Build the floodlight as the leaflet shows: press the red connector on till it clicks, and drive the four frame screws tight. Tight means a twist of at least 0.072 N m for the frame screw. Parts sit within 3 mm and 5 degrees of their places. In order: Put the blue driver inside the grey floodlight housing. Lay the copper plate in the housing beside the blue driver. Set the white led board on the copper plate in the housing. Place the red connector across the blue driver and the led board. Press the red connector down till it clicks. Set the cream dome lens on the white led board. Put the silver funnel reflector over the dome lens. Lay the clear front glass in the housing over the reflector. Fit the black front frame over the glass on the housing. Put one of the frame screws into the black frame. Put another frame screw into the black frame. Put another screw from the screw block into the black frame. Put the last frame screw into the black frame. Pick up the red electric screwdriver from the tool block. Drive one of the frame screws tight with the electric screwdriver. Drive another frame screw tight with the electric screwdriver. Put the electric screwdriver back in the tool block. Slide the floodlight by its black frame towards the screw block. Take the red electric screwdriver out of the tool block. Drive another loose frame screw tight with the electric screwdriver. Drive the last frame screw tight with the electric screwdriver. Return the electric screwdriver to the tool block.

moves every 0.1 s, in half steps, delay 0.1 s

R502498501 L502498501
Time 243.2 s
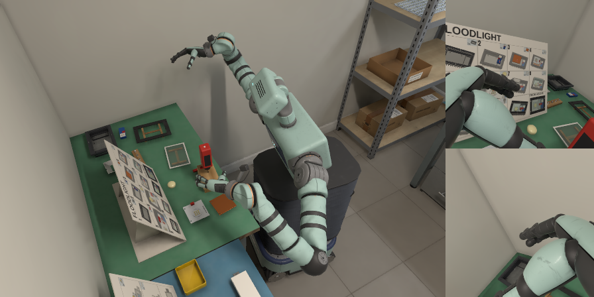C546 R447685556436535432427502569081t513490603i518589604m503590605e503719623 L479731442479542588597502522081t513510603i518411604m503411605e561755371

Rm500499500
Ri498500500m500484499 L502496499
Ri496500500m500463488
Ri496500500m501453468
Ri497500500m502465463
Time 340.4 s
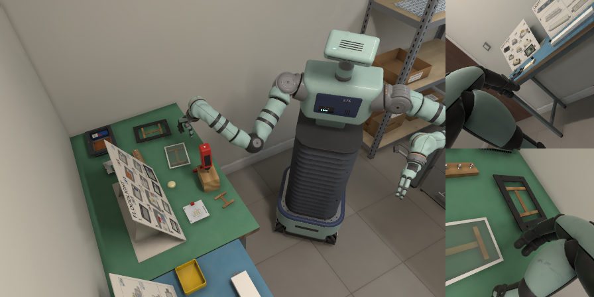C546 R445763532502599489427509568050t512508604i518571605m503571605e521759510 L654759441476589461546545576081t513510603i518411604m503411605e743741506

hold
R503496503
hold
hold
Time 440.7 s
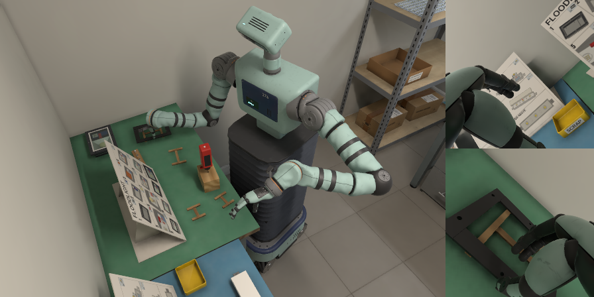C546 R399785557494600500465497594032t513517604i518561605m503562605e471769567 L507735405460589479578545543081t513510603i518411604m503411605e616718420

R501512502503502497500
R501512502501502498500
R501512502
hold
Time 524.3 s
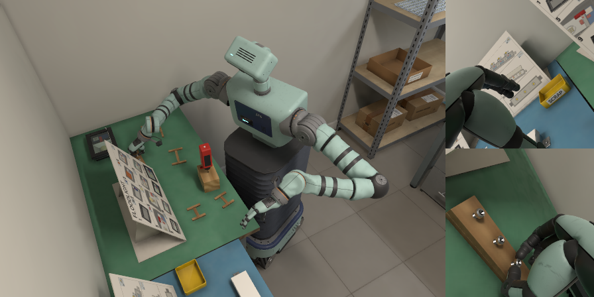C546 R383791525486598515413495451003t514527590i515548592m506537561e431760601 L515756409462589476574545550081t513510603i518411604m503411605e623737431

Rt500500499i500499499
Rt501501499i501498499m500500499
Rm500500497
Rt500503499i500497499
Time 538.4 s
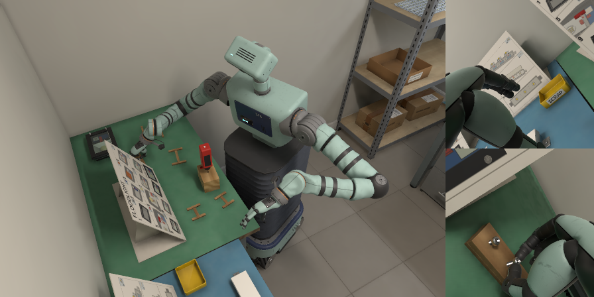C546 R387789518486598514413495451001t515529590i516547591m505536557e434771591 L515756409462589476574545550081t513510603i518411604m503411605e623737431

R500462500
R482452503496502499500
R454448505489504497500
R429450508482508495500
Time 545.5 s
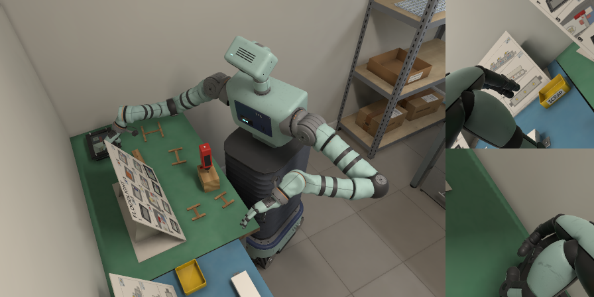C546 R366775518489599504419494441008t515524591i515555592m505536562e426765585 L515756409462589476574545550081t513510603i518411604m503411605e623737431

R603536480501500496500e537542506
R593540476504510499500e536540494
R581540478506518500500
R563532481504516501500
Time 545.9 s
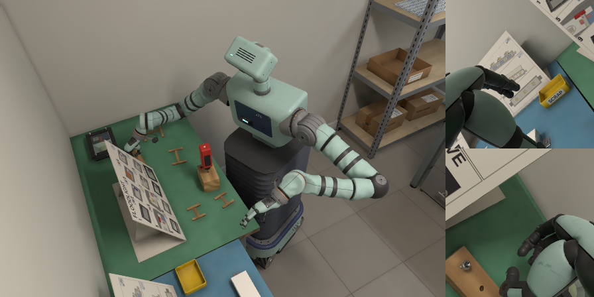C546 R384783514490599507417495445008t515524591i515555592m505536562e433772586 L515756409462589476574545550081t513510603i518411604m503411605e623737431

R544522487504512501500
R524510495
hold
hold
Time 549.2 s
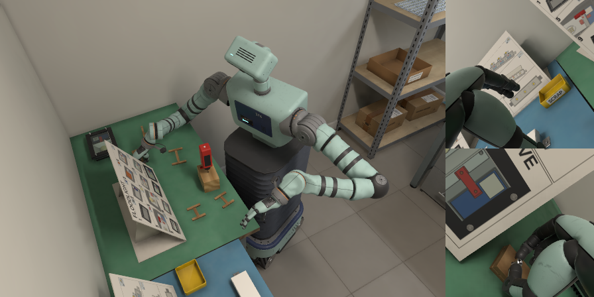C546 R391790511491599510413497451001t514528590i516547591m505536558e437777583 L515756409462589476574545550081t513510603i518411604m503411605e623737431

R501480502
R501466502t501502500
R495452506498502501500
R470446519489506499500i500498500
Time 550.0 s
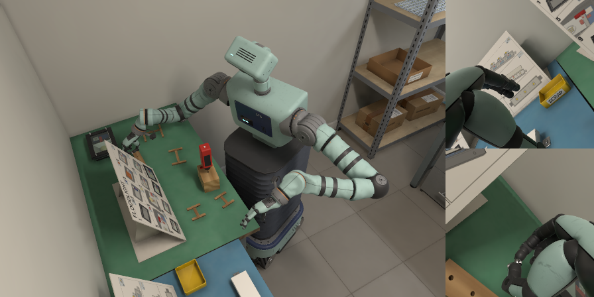C546 R379774517493600497410492458001t515529590i515547592m505537557e432772584 L515756409462589476574545550081t513510603i518411604m503411605e623737431

R408488555469514495500
R417510550472512496500
R432528539478510496500e507510494
R461538524487506498500e511516488
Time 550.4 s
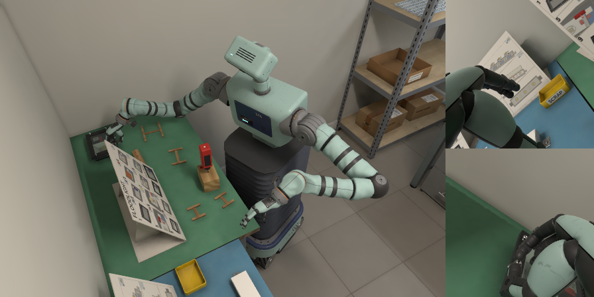C546 R358773528498596473405489470000t515529590i516546592m505537557e431770586 L515756409462589476574545550081t513510603i518411604m503411605e623737431

R488540510
R501524502
R502506499501502502500
hold
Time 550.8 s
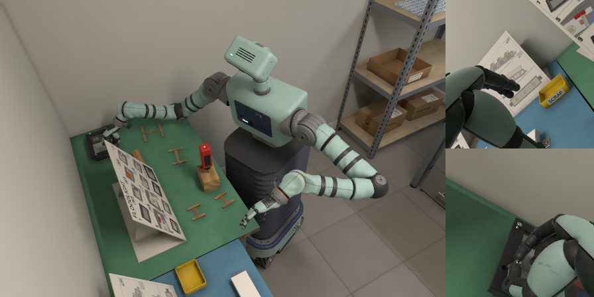C546 R354779530498595469405489472000t515529590i516546592m505537557e434772586 L515756409462589476574545550081t513510603i518411604m503411605e623737431

hold
R502498499
R504500499
R504500499
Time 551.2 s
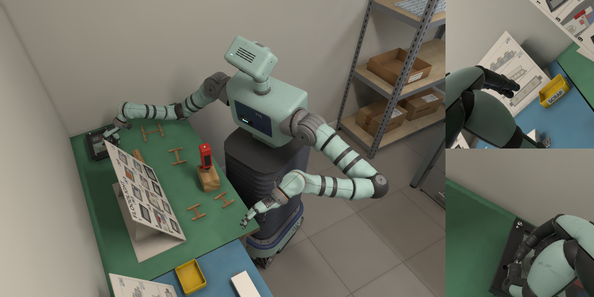C546 R354780530497595470405488473000t515529590i516546592m505537557e434773586 L515756409462589476574545550081t513510603i518411604m503411605e623737431

R502500499
R502500499
hold
R501500502
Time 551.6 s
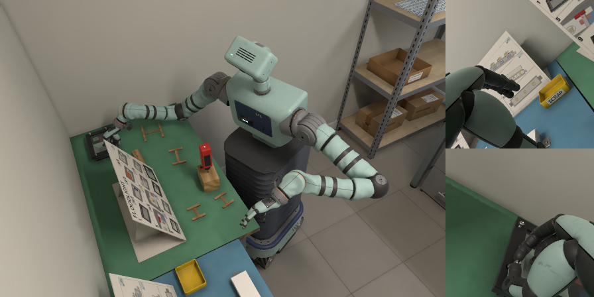C546 R354781529497595470405488473000t515529590i516546592m505537557e434773585 L515756409462589476574545550081t513510603i518411604m503411605e623737431

hold
hold
R502498501
hold
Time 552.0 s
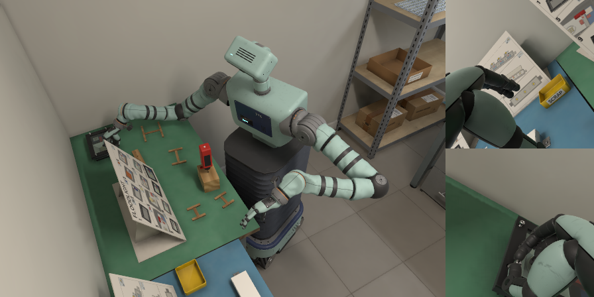C546 R354781530497595470405488473000t515529590i516546592m505537557e434773585 L515756409462589476574545550081t513510603i518411604m503411605e623737431

hold
hold
R502496499505500503500
R502496499512500507500
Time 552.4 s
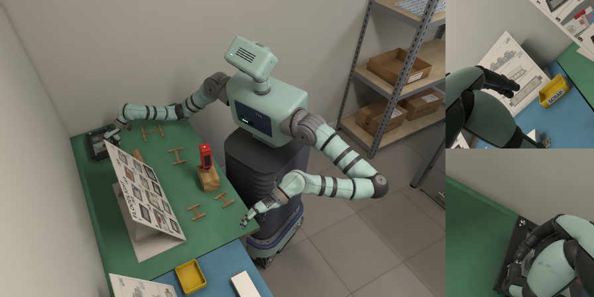C546 R354781529496596471405488472000t515529590i516546592m505537557e434773585 L515756409462589476574545550081t513510603i518411604m503411605e623737431

R501496498519500509500
R503496495526498511500
R503494497529498512500
R503494497529500512500
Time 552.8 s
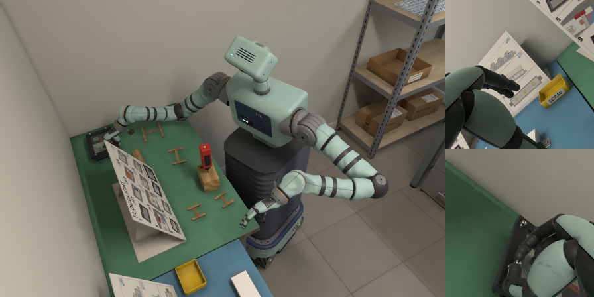C546 R354781529490599486406486470000t515529590i516546592m505537557e433772585 L515756409462589476574545550081t513510603i518411604m503411605e623737431

R503496497527500513500
R503496497524500512500
R503496497519500507500
R504496499514500504500
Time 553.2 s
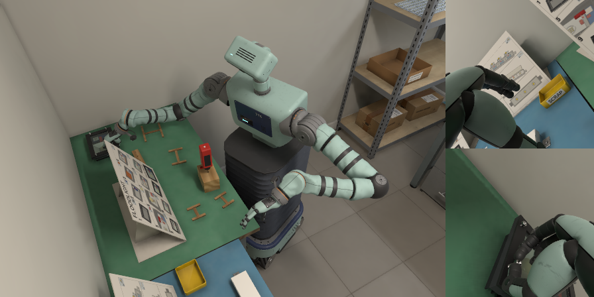C546 R354781529481598506407484467000t515529590i516546592m505537557e432771583 L515756409462589476574545550081t513510603i518411604m503411605e623737431

R502500501
R501502502501500502500
R501502502
R502502501
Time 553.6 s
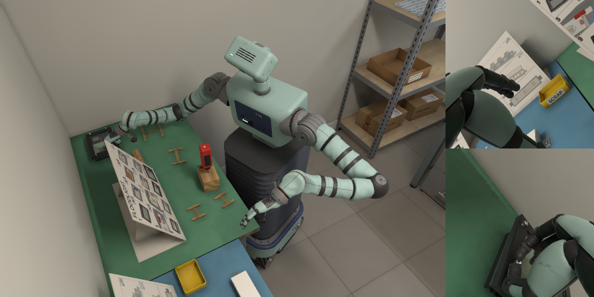C546 R354781529479597510407484466000t515529590i516546592m505537557e431771583 L515756409462589476574545550081t513510603i518411604m503411605e623737431

hold
Rt501502500i500498499
Rt500501500i500499500
Rt500499500i500501500
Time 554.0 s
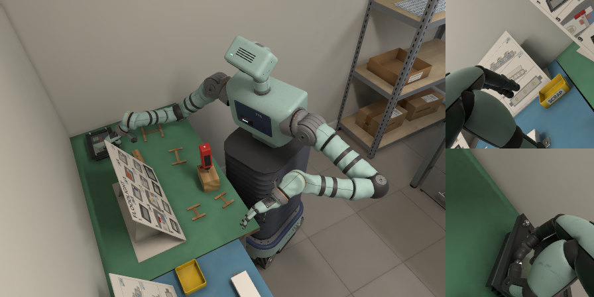C546 R354782529479597510407484466000t515529590i516547592m505537557e432771583 L515756409462589476574545550081t513510603i518411604m503411605e623737431

Rt500498500i500501500
Rt500497500i500502500
Rt500497500i500503500
Rt500494501i500506499m500500501
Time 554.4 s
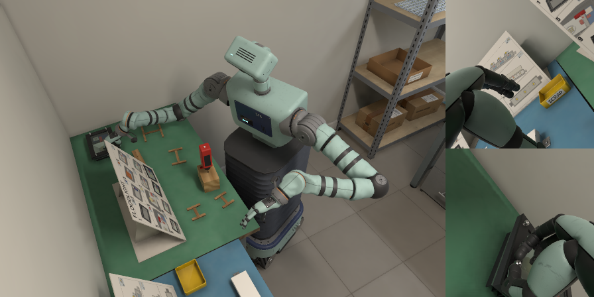C546 R354782529479597510407484466004t514527590i516549592m505537557e432771583 L515756409462589476574545550081t513510603i518411604m503411605e623737431

Rt500494501i499505499m500500503
Rm500500504
Rt500496501
Rm500500502
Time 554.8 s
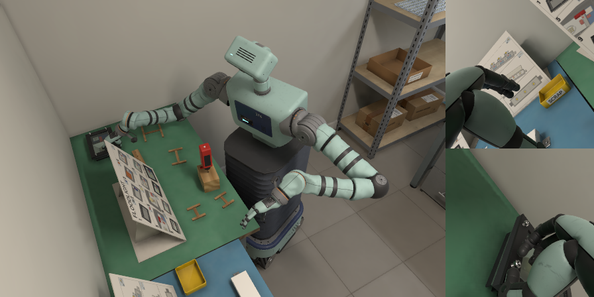C546 R355782529479597510407484466010t514522590i515554591m505537561e431771583 L515756409462589476574545550081t513510603i518411604m503411605e623737431

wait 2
R501490502
R501478502t500499501
R502464501t500502500
R507454502t500504500
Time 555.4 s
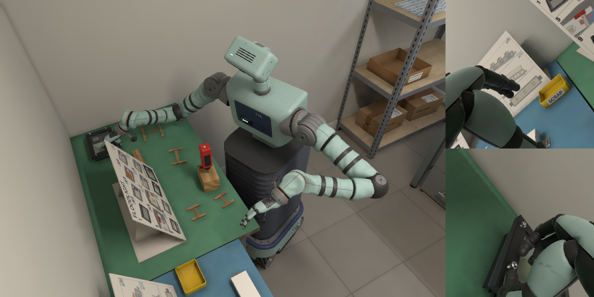C546 R354780529479597510407484466012t514521591i515554591m505537562e431771583 L515756409462589476574545550081t513510603i518411604m503411605e623737431

R528442504498494492500
R552434505497488484500
R571432506497484482500
R581432507494482481500
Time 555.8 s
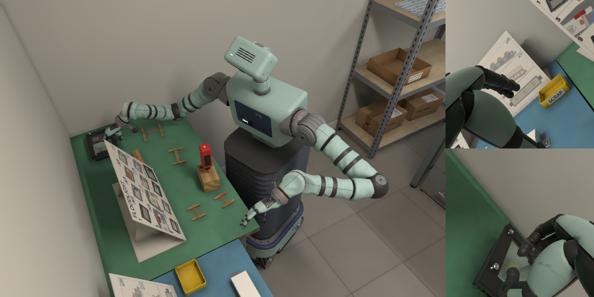C546 R361768529484598508408488462009t514524591i515554591m505537562e429769581 L515756409462589476574545550081t513510603i518411604m503411605e623737431

R588434501496478480500
R589438492497472482500
R590442486498468488500
R590448481500466492500
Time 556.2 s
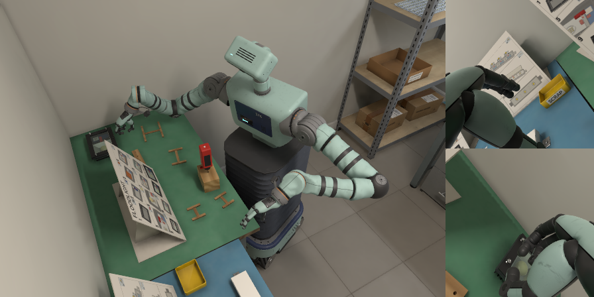C546 R382753528496600502417498444009t514524591i515554591m505537562e424761587 L515756409462589476574545550081t513510603i518411604m503411605e623737431

R591452477500464492500
R592454473500462494500e476444518
R590454473500460494500e476450503
R590454473498460494500e476450497
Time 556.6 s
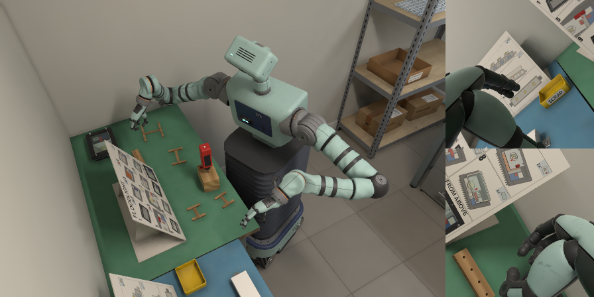C546 R402743523498600503435501424009t514524591i515554591m505537562e419748592 L515756409462589476574545550081t513510603i518411604m503411605e623737431

R590456471498462494500e476450488
R589460469498462494500e474452476
R590464467499462496500e473458464
R589470463499462496500e473462452
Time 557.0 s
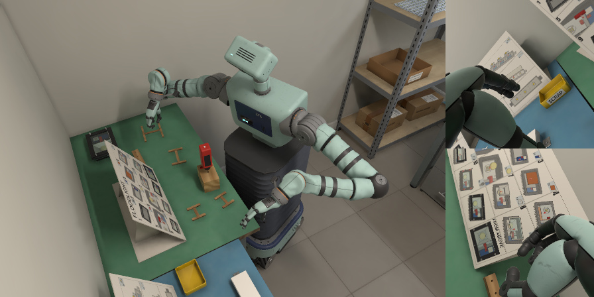C546 R422734516500600502460502408009t514524591i515554591m505537562e413737588 L515756409462589476574545550081t513510603i518411604m503411605e623738431

R588472459499462496500e474468441
R589476455497460497500e478474425
R590482450497460497500e480484412
R589488448497462497500e487492400
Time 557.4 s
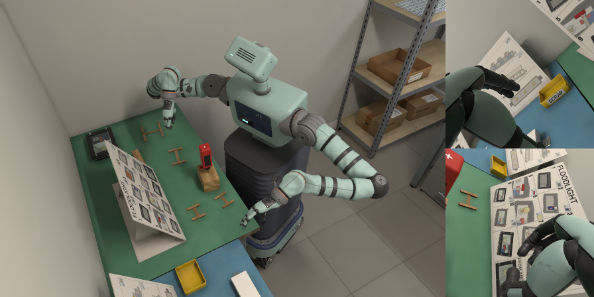C546 R439729508499600502485502401009t514524591i515554591m505537562e409731577 L515756409462589476574545550081t513510603i518411604m503411605e623737431

R588492445497462497500e494500389
R587494441497462497500e504506382
R580498441495464497500e516516387
R574502447495468497500e524522399
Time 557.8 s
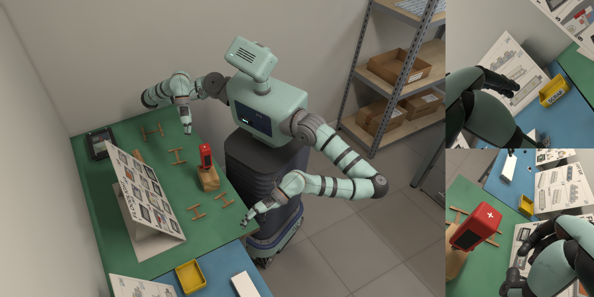C546 R457728495500600501513501401009t514524591i515554591m505537562e408729554 L515756409462589476574545550081t513510603i518411604m503411605e623737431

R559502459498474499500e525524417
R541502471498482499500e523520443
R521500485498490499500
R506498498
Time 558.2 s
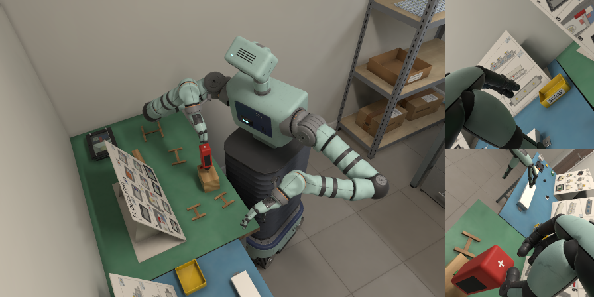C546 R470729485500600500532500405009t514524591i515554591m505537562e413731536 L515756409462589476574545550081t513510603i518411604m503411605e623737431

R501498504
hold
Ri500500501
Rt500498503i499504505m500500504
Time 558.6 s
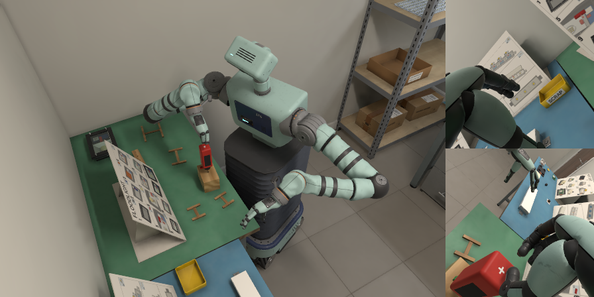C546 R471729485500600499534499406008t514525591i515554591m505537562e413732535 L515756409462589476574545550081t513510603i518411604m503411605e623737431

Rt500488510i498514512m499504519
Rt499475513i501526512m498523537
Rt500472509i502526507m499543536
Rt499477502m499544522
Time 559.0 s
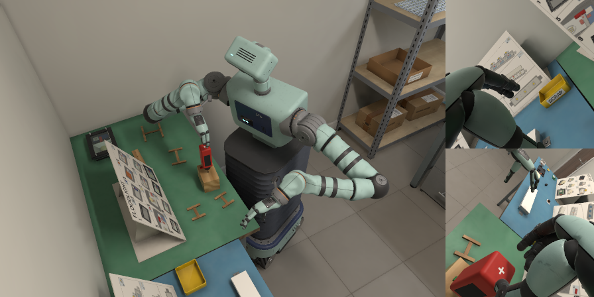C546 R471729485500600499534499406042t514507603i514576605m504548592e413732535 L515756409462589476574545550081t513510603i518411604m503411605e623737431

Ri503509499m500531506
Rt499494499m500516500
hold
Rm500503500
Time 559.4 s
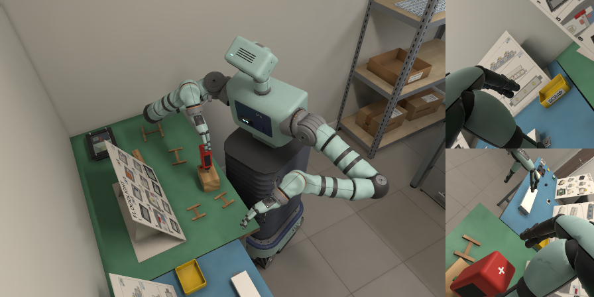C546 R471729485500600499534499406081t513489603i518589604m503589605e413732535 L515756409462589476574545550081t513510603i518411604m503411605e623737431

R501500502t500507501i500497501m500496500
R500516500500502500500t500512501i500492501m500490500
R499534498502504499500t500508501i500489501m500488500
R500542500t500506500i500495500m500495500
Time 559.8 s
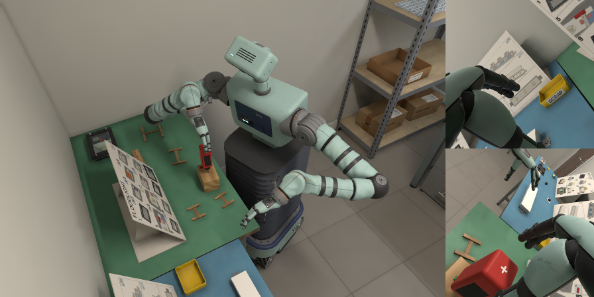C546 R471732484501600500533500406072t513498604i518583606m503582605e413734535 L515756409462589476574545550081t513510603i518411604m503411605e623737431

R501542502i500496500m500496500e515556508
R501542504t500505500i500498500m500499500
R499540504t500513500i500492500m500495500
R499538502t500502500i500499500m500499500
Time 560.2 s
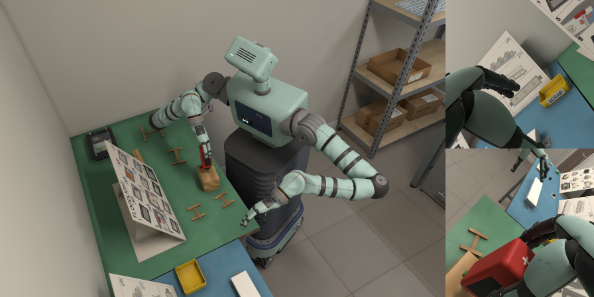C546 R471744484501600500532500405058t513505605i518576605m504577605e417747538 L515756409462589476574545550081t513510603i518411604m503411605e623737431

R501532502t500497500
R501518504
Rt500496500
R501498502
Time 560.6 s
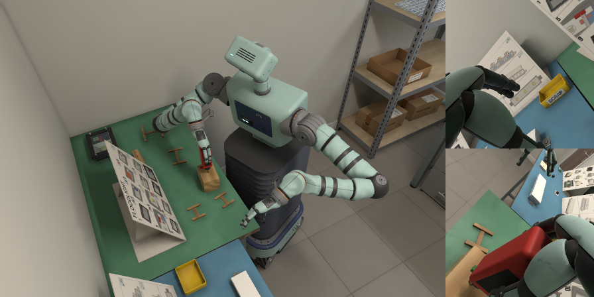C546 R471749484501600500532500405061t513503605i518576605m504576605e419752540 L515756409462589476574545550081t513510603i518411604m503411605e623737431

Rt500502500i500498500m500497500e505510496
Rt500504500i500496500m500495500
Rt500504500i500496500m500495500
Rt500504500i500496500m500495500
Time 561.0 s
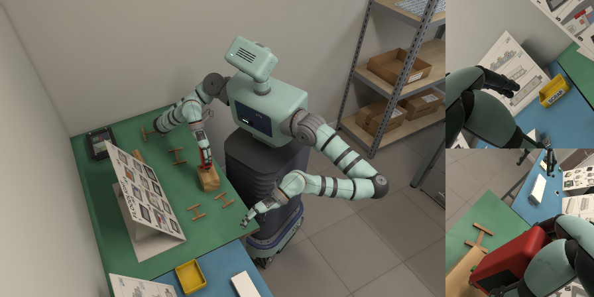C546 R471749484501600500532500405056t513505605i518574605m504573605e419753540 L515756409462589476574545550081t513510603i518411604m503411605e623737431

Rt500504500i500496500m500495500
Rt500504500i500496500m500495500
Rt500504500i500495500m500495500
Rt500504500i500495500m500495500
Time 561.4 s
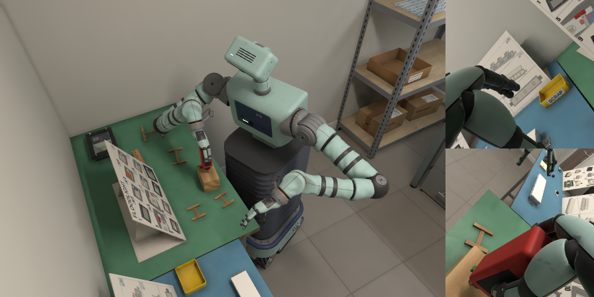C546 R471748484501600500532500405046t513509605i518569605m504567605e419753540 L515756409462589476574545550081t513510603i518411604m503411605e623737431

Rt500504500i500495500m500495500
Rt500504500i500495500m499500500
Rt500499500i500495500m500501500
Rt500504499i500497499m500498499
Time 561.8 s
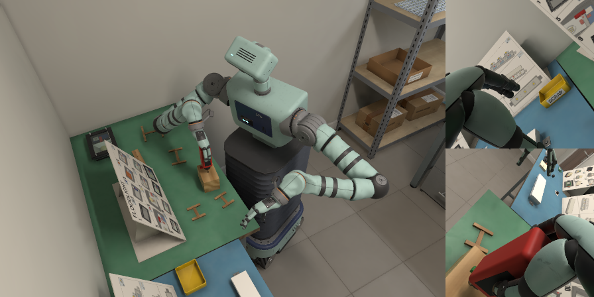C546 R471748484501600500532500405040t513512605i517564606m503565605e419753540 L515756409462589476574545550081t513510603i518411604m503411605e623737431

Rt501515497i500491498m500494498
Rt502526494i500485496m500491498
Rt502528493i500483496m500491498
Ri499482496m501490498
Rt502527493
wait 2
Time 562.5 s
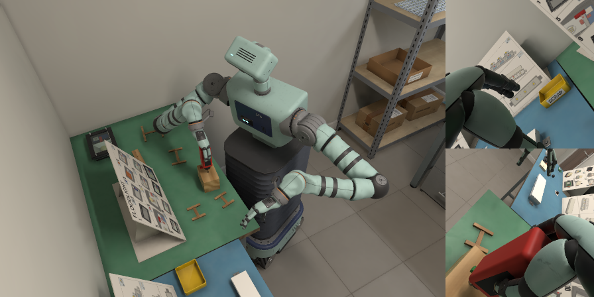C546 R471749484501600500532500405036t513514604i517562605m504563605e419753540 L515756409462589476574545550081t513510603i518411604m503411605e623737431

R501472502
R501448502
R501434502
R499426504e482432480
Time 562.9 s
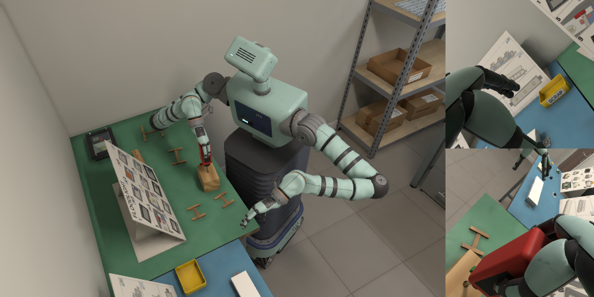C546 R471742484501600500532500405036t513513604i517562605m504563605e417746538 L515756409462589476574545550081t513510603i518411604m503411605e623737431

R496422507
R489424512500506500500
R464448527500520500500e474446539
R441476547500532500500e473474577
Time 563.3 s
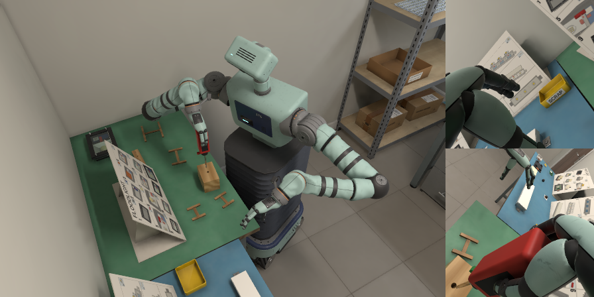C546 R469726486500600500528500404036t513514604i517562605m504563605e412729536 L515756409462589476574545550081t513510603i518411604m503411605e623737431

R431490554500536500500e477484597
R429492555500538500500e484486601
R429494555501538502500e492490600
R430496552502538501500e499492596
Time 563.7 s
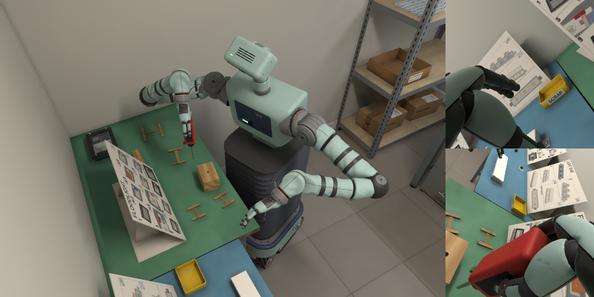C546 R451724498501600499497499400036t513513604i517562605m504563605e407724562 L515756409462589476574545550081t513510603i518411604m503411605e623737431

R427496549502538501500e507494592
R424496546501540502500e511498586
R421496544501540502500e515502577
R421498542502538501500e516508566
